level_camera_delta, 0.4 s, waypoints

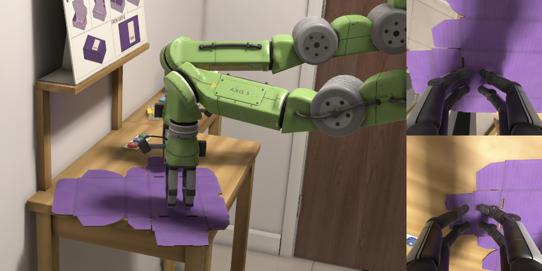R -32 650 1514, -1 100 -1, 12 0 -99, 15, tips 18 -16 146, 18 15 146, -18 16 147, -18 -15 146. L -13 650 1285, -1 100 0, -12 0 99, 15, tips 18 16 147, 18 -15 146, -18 -15 146, -18 16 146. Base. Camera 1498, 2 36 93, 100 -6 0

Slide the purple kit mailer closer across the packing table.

R501511502500500499501t500499500i500501500m500501500r500499500 L500511502500500499501t500500500i500499500m500499500r500501500 B500500500
